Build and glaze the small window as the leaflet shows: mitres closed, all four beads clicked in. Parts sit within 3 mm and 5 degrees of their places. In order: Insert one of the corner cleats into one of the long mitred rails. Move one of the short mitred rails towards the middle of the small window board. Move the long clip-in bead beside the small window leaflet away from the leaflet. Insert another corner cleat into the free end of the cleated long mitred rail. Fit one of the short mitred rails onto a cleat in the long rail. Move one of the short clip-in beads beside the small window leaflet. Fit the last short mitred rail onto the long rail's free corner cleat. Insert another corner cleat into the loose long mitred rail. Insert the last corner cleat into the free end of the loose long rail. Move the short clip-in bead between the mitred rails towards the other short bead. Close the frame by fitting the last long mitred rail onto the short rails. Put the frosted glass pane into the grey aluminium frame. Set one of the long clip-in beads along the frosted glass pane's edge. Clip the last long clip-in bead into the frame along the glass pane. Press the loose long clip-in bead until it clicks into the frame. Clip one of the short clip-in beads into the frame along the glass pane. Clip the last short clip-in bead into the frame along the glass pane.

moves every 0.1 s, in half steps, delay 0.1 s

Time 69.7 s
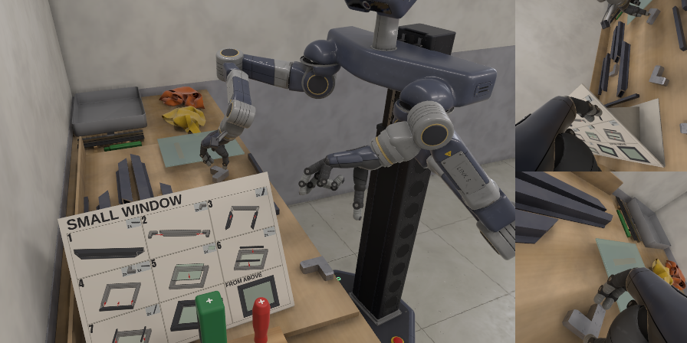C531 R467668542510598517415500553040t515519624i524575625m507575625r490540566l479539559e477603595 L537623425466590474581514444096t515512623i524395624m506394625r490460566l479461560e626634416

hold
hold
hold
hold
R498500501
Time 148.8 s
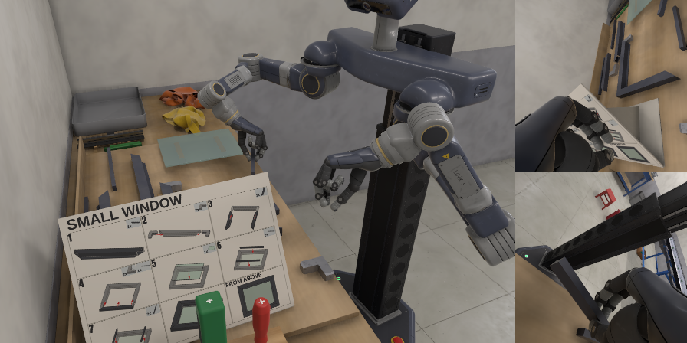C531 R494664545505594467599500516006t516537623i524560625m506558625r490541557l479540552e494615625 L537623425466590474581515444004t515463625i524443625m506443625r490459566l479461559e621639416

R451478395498540501500r500501499l500501499e454494439
R454480395498542501500e459492438
R454484395498542501500e462490436
R453488394498542501500e465486433
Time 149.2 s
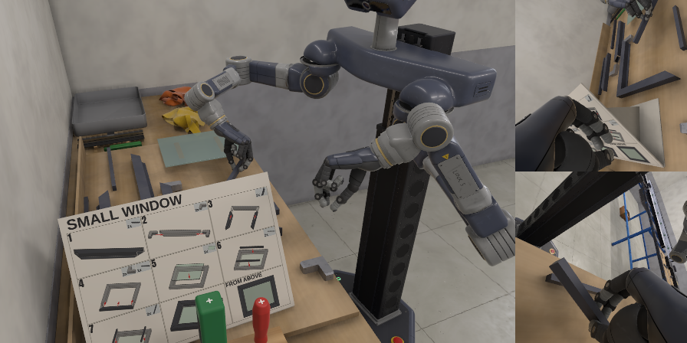C531 R483660521495595468599500485006t516537623i524560625m506557625r490542556l478541551e484613611 L537623425466590474581515444004t515463625i524443625m506443625r490459566l479461559e621639416

R450492393498542501500e469488432
R450498393497542503500e473490431
R451500395497542503500
R451502395498542501500
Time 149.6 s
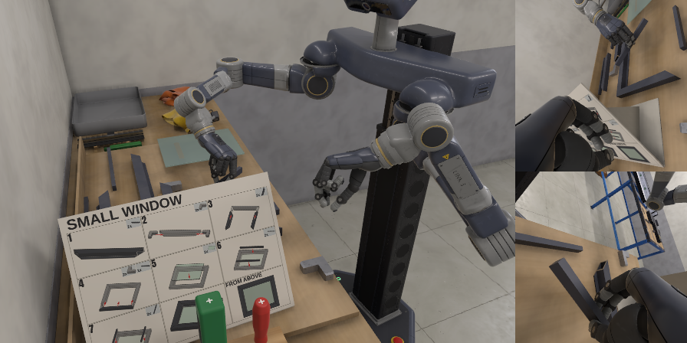C531 R472658497485594470589500455006t516537623i524560625m506557625r490542556l478541551e477610596 L537623424466590474581515444004t515463625i524443625m506443625r490459566l479461559e621639416

R451506395498542501500e485492416
R450512393500542503500e491488414
R450516393500542503500e495496407
R451520395500542503500e503502404
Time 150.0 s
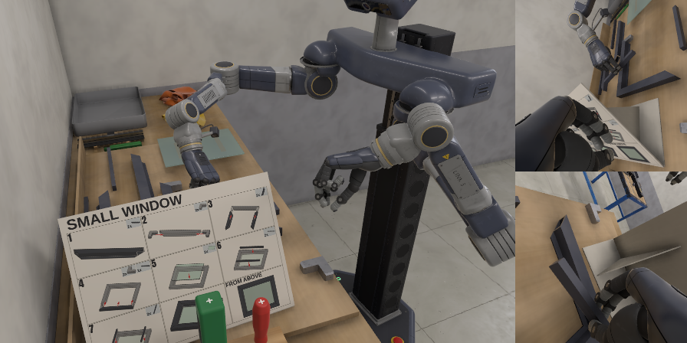C531 R461660473477595477571500429006t516537623i524560625m506557625r490542556l478541551e474608577 L537623424466590474581515444004t515463625i524443625m506443625r490459566l479461559e621639416

R450524396500540503500e512500396
R450524396500540503500
R451526401498540504500
R463540421498532504500
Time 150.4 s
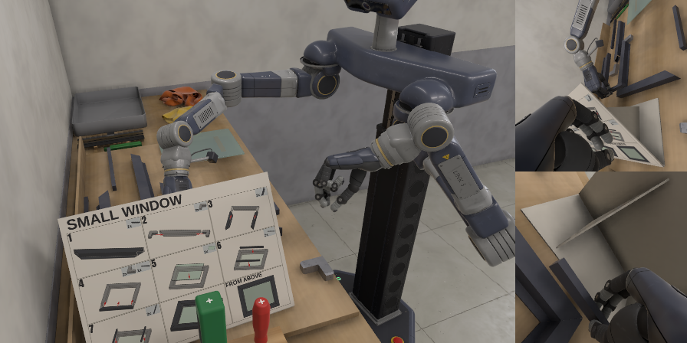C531 R450665449471595486546500411006t516537623i524560625m506557625r490542556l478541551e477609553 L537623424466590474581515444004t515463625i524443625m506443625r490459566l479461559e621639416

R473552449500522503500
R485554479500512503500
R494548500
R498528507
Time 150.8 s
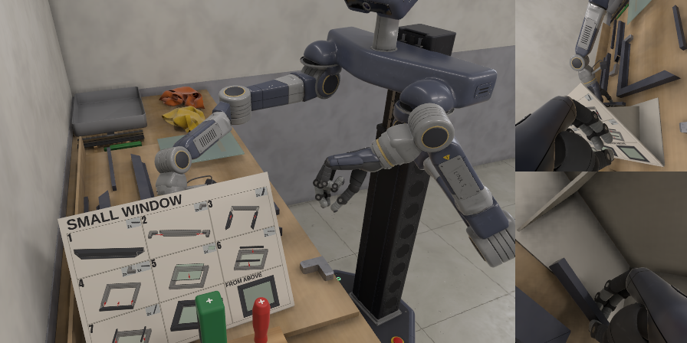C531 R445676439468594490533501406006t516537623i524560625m506557625r490542556l478541551e484615537 L537623424466590474581515444004t515463625i524443625m506443625r490459566l479461559e621639416

R501510504
hold
hold
R501500504501496502500
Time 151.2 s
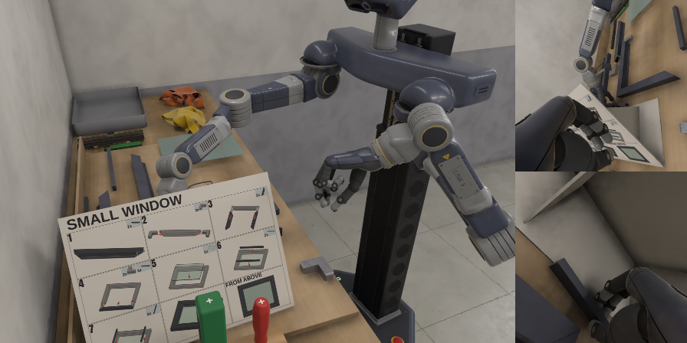C531 R445678439468594490533501405006t516537623i524560625m506557625r490542556l478541551e484617536 L537623424466590474581515444004t515463625i524443625m506443625r490459566l479461559e621639416

R500502506501490502500
R501502507503488503500
R501502507503488503500
R498502507504490502500
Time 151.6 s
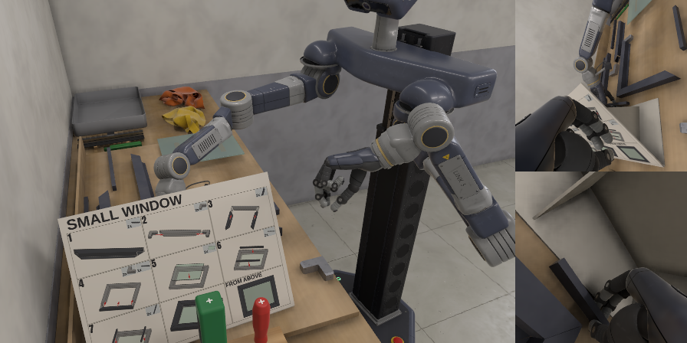C531 R445679439467594489539503408006t516537623i524560625m506557625r490542556l478541551e485618535 L537623424466590474581515444004t515463625i524443625m506443625r490459566l479461559e621639416

R501502507504490502500
hold
hold
hold
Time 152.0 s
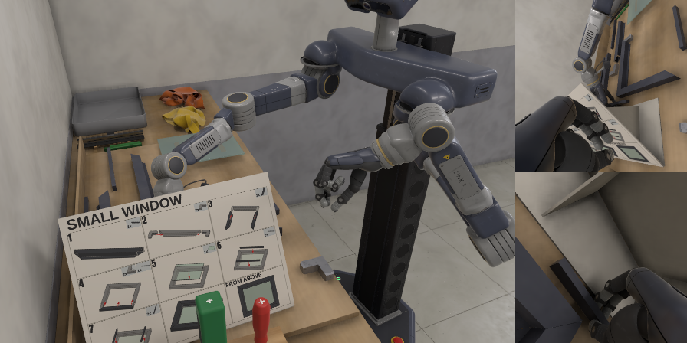C531 R444679439467594488544505411006t516537623i524560625m506557625r490542556l478541551e487618533 L537623424466590474581515444004t515463625i524443625m506443625r490459566l479461559e621639416

Rt500507498i499496499m500495498
Rt499500500i500499500m500499500
R501502504t500499500i500502500m500502500
Rt500498500i500503500m500503500
Rt500497499i500505500m500504499
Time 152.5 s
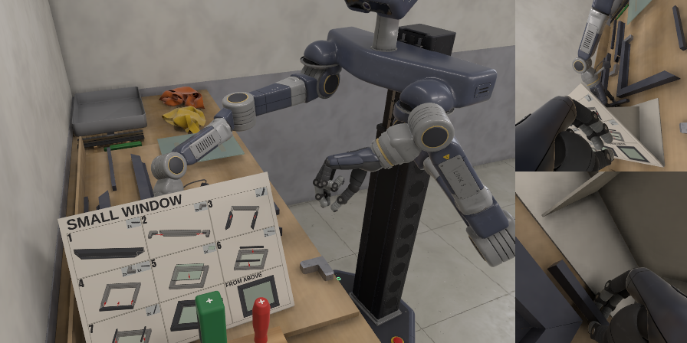C531 R444679439467594488544505411009t516535624i524560625m506558625r490542556l478541551e487619532 L537623424466590474581515444004t515463625i524443625m506443625r490459566l479461559e621639416

Rm500503500
Rt500498500i501505501
Ri501505501
Ri501505501
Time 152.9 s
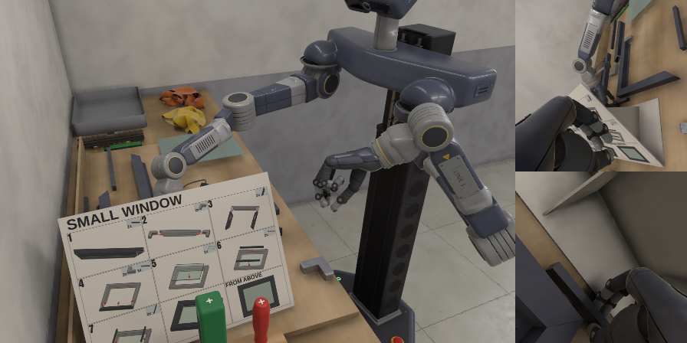C531 R444679440467594489544505410016t515532623i524563624m506562625r490542556l478541551e487619532 L537623424466590474581515444004t515463625i524443625m506443625r490459566l479461559e621639416

Ri501506501
hold
Ri501506502
hold
R503486503
R503462503
R496438511500504500500t500499500i500499500m500502500r500499502l500499502e487460516
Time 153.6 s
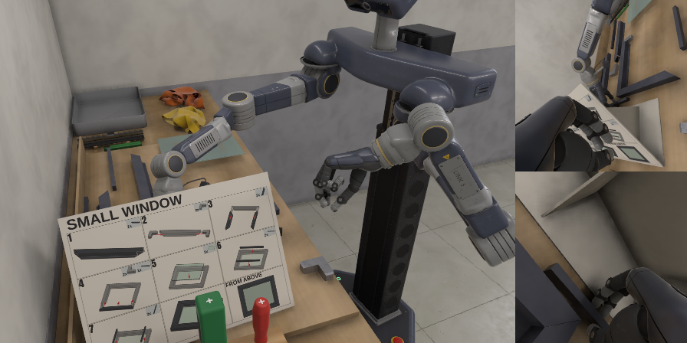C531 R444676440467594489544505411019t515532624i525569626m506562625r490542556l478541551e486617533 L537623424466590474581515444004t515463625i524443625m506443625r490459566l479461559e621639416

R488426526500514500500t500498500i499496499r500497503l501498503
R473432549500528497500t500497500m500502500r500499506l500499505
R457448573498542494500t500497501r500499504
R447462589498550494500r500500503l500500502e470452577
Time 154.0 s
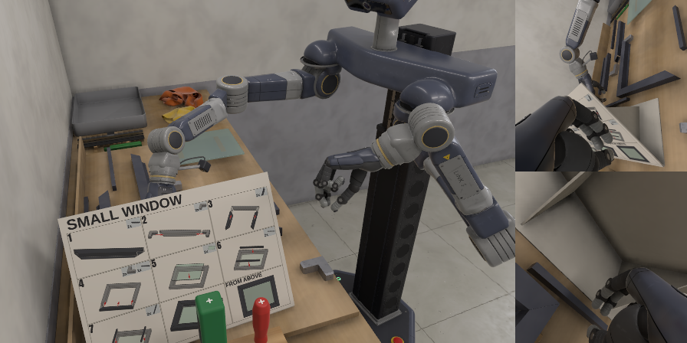C531 R439663447466594494530505405020t515530624i524565625m506564625r490540561l478539555e481608541 L537623424466590474581515444004t515463625i524443625m506443625r490459566l479461559e621639416

R443468594499554493500r500500502l500500502
R445470593498558491500r500500502
R444474592496562493500r500500502e496454551
R444478592498564494500r500500502l501500502e502452540
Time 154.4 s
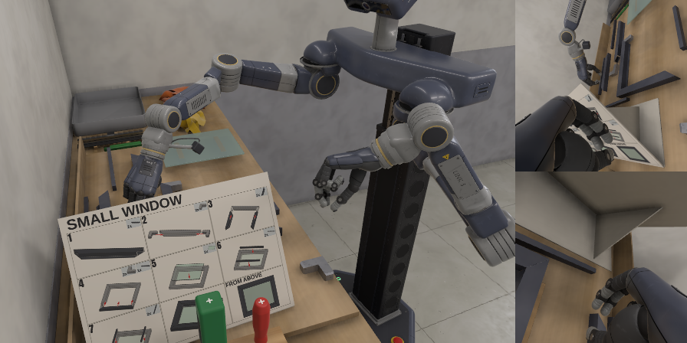C531 R425656470473596507482502402021t515528624i524565625m506565625r490540564l478539558e476595561 L537623424466590474581515444004t515463625i524443625m506443625r490459566l479461559e621639416

R444482589496566493500r500500502e506458529
R447488583495568494500e508464519
R452494580493568495500l500500501e506470508
R457500573493566495500e505482503
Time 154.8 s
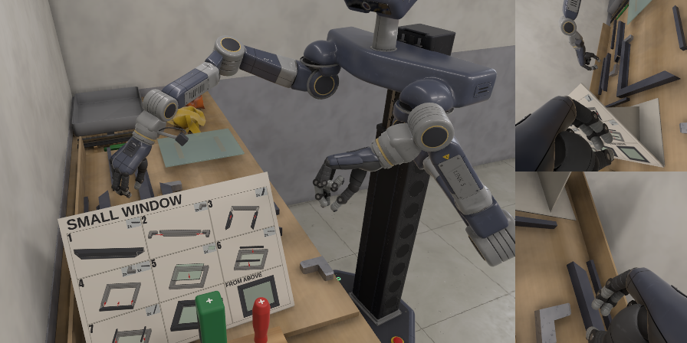C531 R414653486482597515441501419021t515528624i524565625m506565625r490540566l479539559e477588566 L537623424466590474581515444004t515463625i524443625m506443625r490459566l479461559e621639416

R459506566495566497500e500502497
R464512559493568498500e496514493
R468516555493566498500e495520488
R472516547493558498500
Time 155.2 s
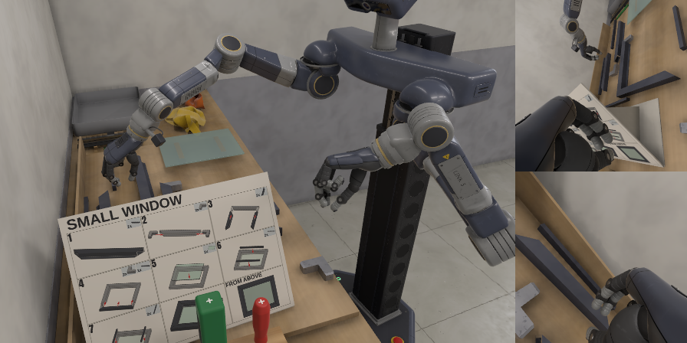C531 R405655500493598516409500459021t515528624i524565625m506565625r490540566l479539560e478586567 L537623424466590474581515444004t515463625i524443625m506443625r490459566l479461559e621639416

R478512536494546500500
R488508523497528500500
R498502510
R503498503501502502500
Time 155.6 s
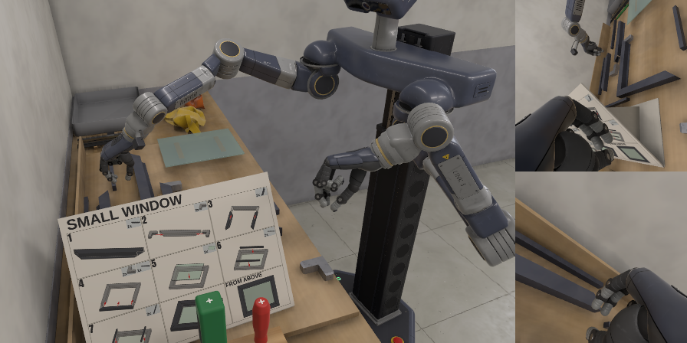C531 R401658507498599514401500487021t515528624i524565625m506565625r490540566l479539560e477589564 L537623424466590474581515444004t515463625i524443625m506443625r490459566l479461559e621639416

hold
hold
hold
Re494522508
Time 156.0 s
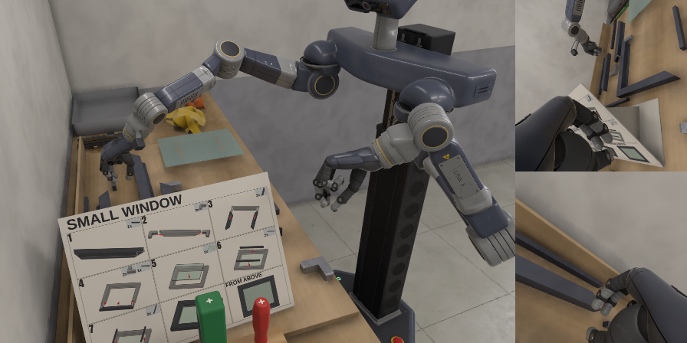C531 R401658507498599514401500487021t515528624i524565625m506565625r490540566l479539560e477589564 L537623424466590474581515444004t515463625i524443625m506443625r490459566l479461559e621639416

Re489538515
Re490540513
Re492538509
Re494542508
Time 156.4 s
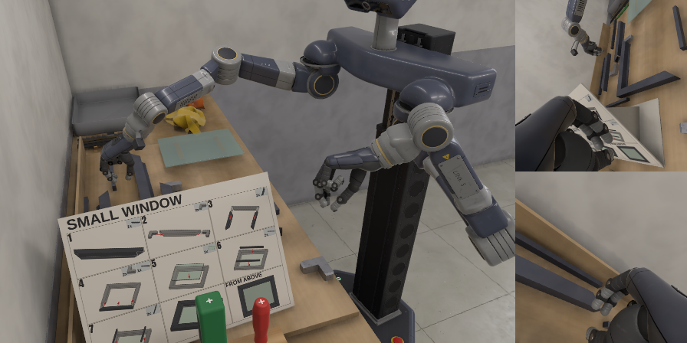C531 R401658507498599514401500487021t515528624i524565625m506565625r490540566l479539560e475595566 L537623425466590474581515444004t515463625i524443625m506443625r490459566l479461559e621639416

Re494538502
Re496538501
hold
hold
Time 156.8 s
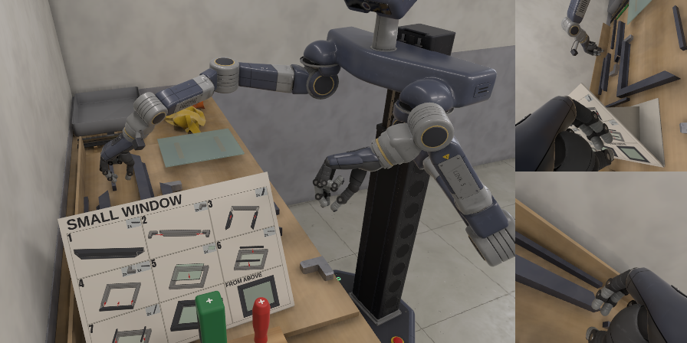C531 R401658507498599514401500487021t515528624i524565625m506565625r490540566l479539560e474604568 L537623424466590474581515444004t515463625i524443625m506443625r490459566l479461559e621639416

hold
hold
B499497504
B496487516
B493474534
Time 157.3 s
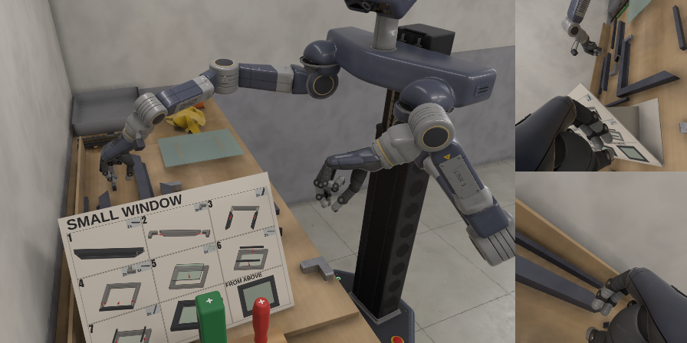C531 R401658506498599515401500486021t515528624i524565625m506565625r490540566l479539560e474604568 L538623424466590474582515445004t515463625i524443625m506443625r490459566l479461559e621639417

B491462549
B489455557
B489454557
B491461550
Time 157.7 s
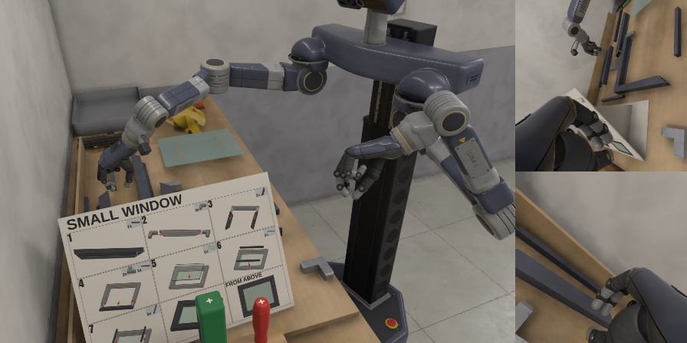C531 R403658495496599514404500471021t515528624i524565625m506565625r490540566l479539560e467604568 L551623436471590469589515458004t515463625i524443625m506443625r490459566l479461559e634639437

B493472537
R502502493 B496486519
R505498493500500500500
hold
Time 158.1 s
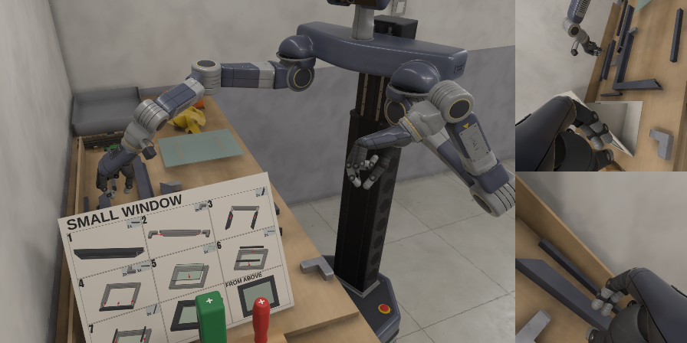C531 R405658488495599513407500462021t515528624i524565625m506565625r490540566l479539560e461604565 L557623443474590466593514466004t515463625i524443625m506443625r490459566l479461559e641639456

hold
hold
R499498508
hold
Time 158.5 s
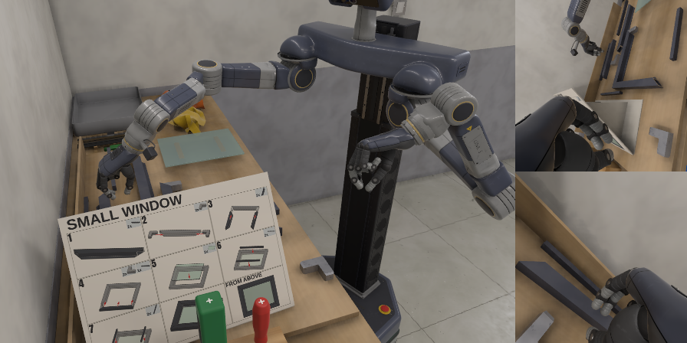C531 R405658488495599513407500462021t515528624i524565625m506565625r490540566l479539560e461604566 L558623442473590466593515466004t515463625i524443625m506443625r490459566l479461559e641639455

hold
hold
hold
R475514495492500496500t500498500i500502501m500503501
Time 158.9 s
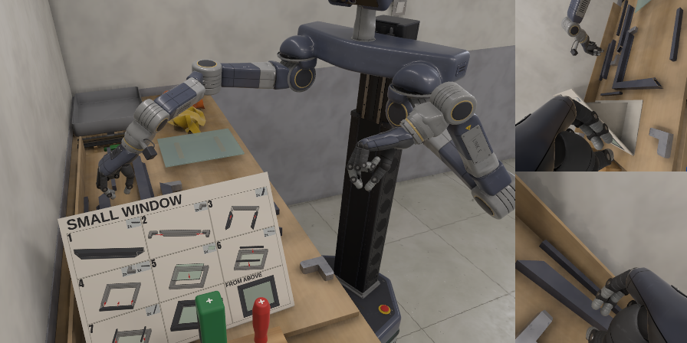C531 R405658488495599513407500462021t515528624i524565625m506565625r490540566l479539560e461604566 L557623442474590466593515466004t515463625i524443625m506443625r490459566l479461559e641639455

R450530490484500493500t500491500i500509501m500510501
R447540490481502493500i500509500m500509500
R457538492483502496500
R476524496
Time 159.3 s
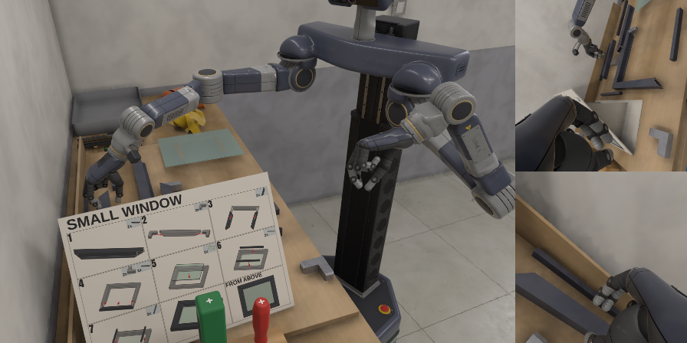C531 R396665485500600503407501463037t515521625i524573625m506573625r490540566l479539560e462609562 L557623442474590466593515466004t515463625i524443625m506443625r490459566l479461559e641639455

R494506500
hold
hold
R501522504
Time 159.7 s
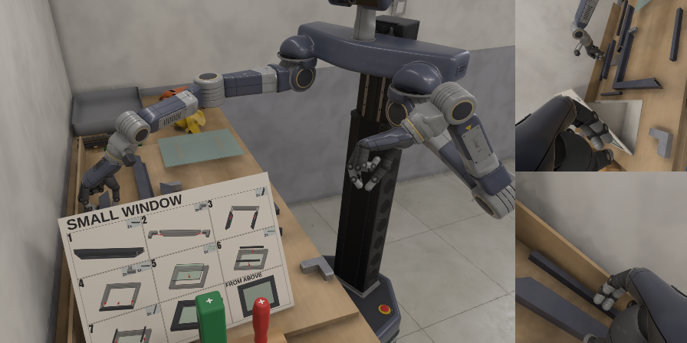C531 R394667484500600500407500463040t515519624i524574625m506574625r490540566l479539560e463612560 L558623442473590466593515466004t515463625i524443625m506443625r490459566l479461559e641639455

R503546503497498500500
R501550502
R501542504500500500500
R503524503
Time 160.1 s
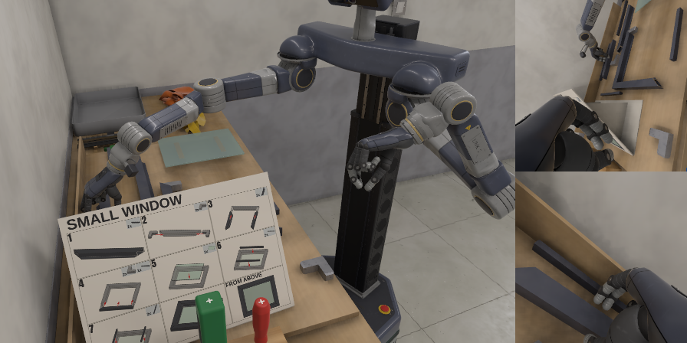C531 R394676484500600499407500463040t515519624i524574625m506574625r490540566l479539560e463616560 L557623442474590466593515466004t515463625i524443625m506443625r490459566l479461559e641639455

hold
R503498503
hold
Rt500505500i500496500m500496500
Rt500506500
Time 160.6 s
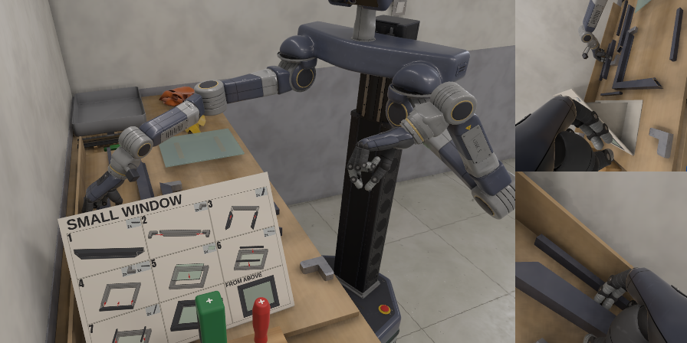C531 R394678484500600500407500463040t515519624i524574625m506574625r490540566l479539560e464618559 L558623442473590466593515466004t515463625i524443625m506443625r490459566l479461559e641639455

Ri500496500m500496500
Rt500505500i500496500m500495500
Rt500504500i500496500
Rt500499500i500496500m500495500
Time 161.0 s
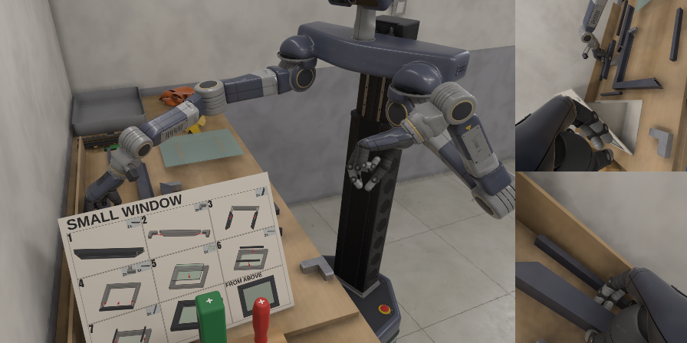C531 R394678484500600500407500463028t515525625i524569625m506569625r490540566l479539560e464618559 L557623442473590466593515466004t515463625i524443625m506443625r490459566l479461559e641639455

Rt500502500i499500500m500499500
Rt501513497i499496499m500495498r500500499l500500499
Rt502525492i499491497m500491496r500500497l501500497
Rt503531489i499486496m499487495
R501494502t503529489m499486494r500500497
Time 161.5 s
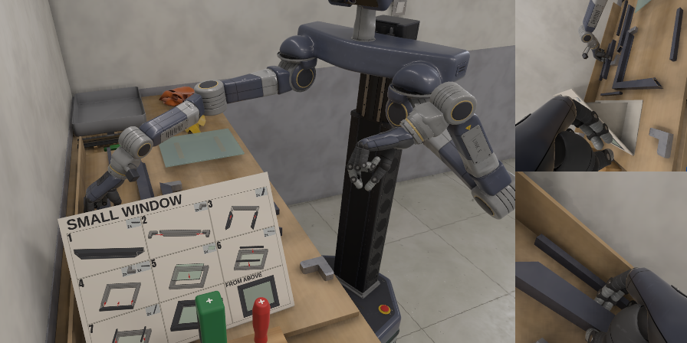C531 R394678484500600500407500463025t515527624i523568625m507567625r490540565l479539559e464618559 L557623442473590466593515466004t515463625i524443625m506443625r490459566l479461559e641639455

R501472502i498485496m499485494r500500497l501500498
R504448505l500500498e494470505
R516434513498492501500r500500497l500500498
R532434526500484500500r500500497l500500498
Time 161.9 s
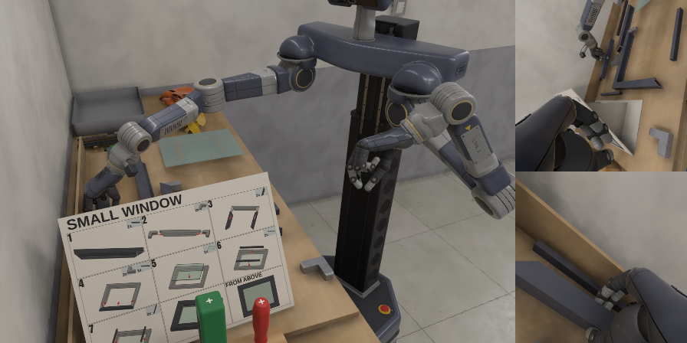C531 R394673484500600500407500463024t516528624i523567625m506567625r490540561l479539556e463615560 L557623442474590466593515466004t515463625i524443625m506443625r490459566l479461559e641639455

R550448541500474500500
R568466550500464500500r500501498l500501498e479486609
R580474558499456498500e486492614
R588476565500452497500e496500610
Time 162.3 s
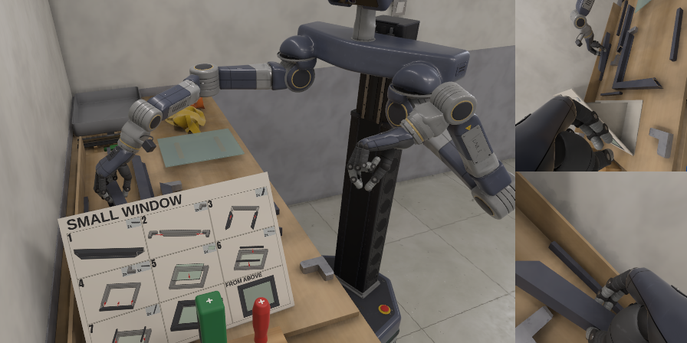C531 R404662492499600500416499446024t516528624i523567625m506567625r491540558l479540553e457609580 L557623442473590466593515466004t515463625i524443625m506443625r490459566l479461559e641639455

R593478568502450499500t502528489r499501499l500501499e506504607
R596482568500448500500e514508601
R599488568499446498500e521518594
R597494570500446497500r500501499l500501499e528526589
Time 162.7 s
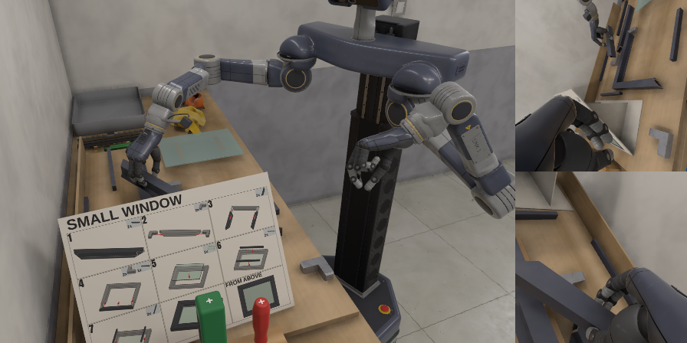C531 R424658506499600500442499419024t516528624i523567625m506567625r490541557l478541552e458609605 L557623442473590466593515466004t515463625i524443625m506443625r490459566l479461559e641639455

R596500568500448497500e530524576
R596506568500448497500e535530573
R595510567499448498500e538536564
R595516567500448500500e542540559
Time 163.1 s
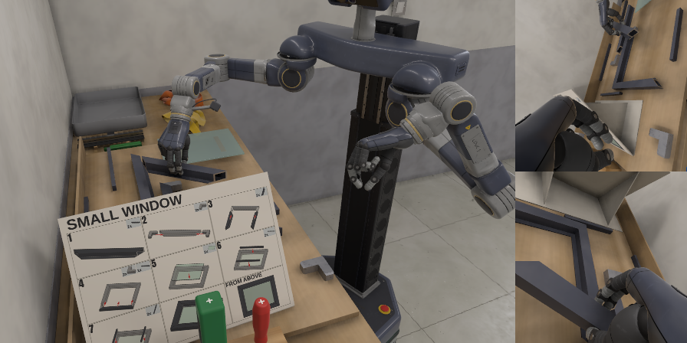C531 R445658522499600500478500402024t515528624i523567625m506567625r490542556l478542551e465615624 L557623442474590466593515466004t515463625i524443625m506443625r490459566l479461559e641639455

R595522567502448499500e543540555
R594528565500448497500e544540546
R580536555499456498500e542538538
R559548539499468498500e535536526
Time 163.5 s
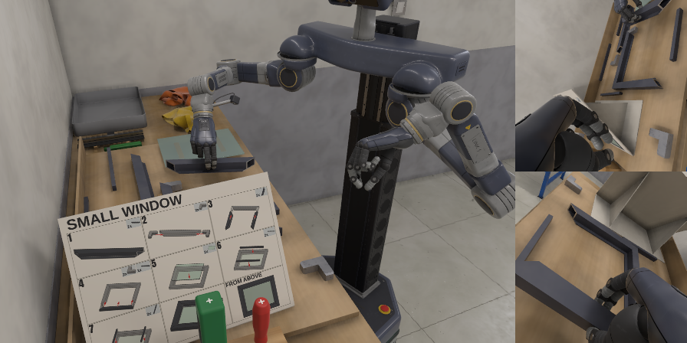C531 R465663537499600500517500401024t515528624i523567625m506567625r490542556l478542551e475623637 L557623442474590466593515466004t515463625i524443625m506443625r490459566l479461559e641639455

R535554523502480499500
R515550508
R504534502
hold
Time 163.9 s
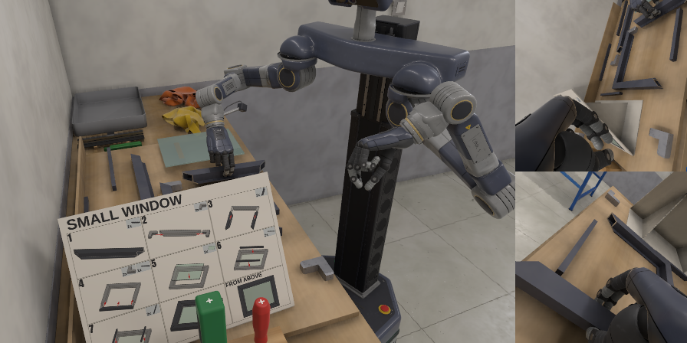C531 R473674543500600500533500405024t515528624i523567625m506567625r490542556l478542551e481631641 L557623442474590466593515466004t515463625i524443625m506443625r490459566l479461559e641639455

R501500502
hold
hold
R494504500497498497500
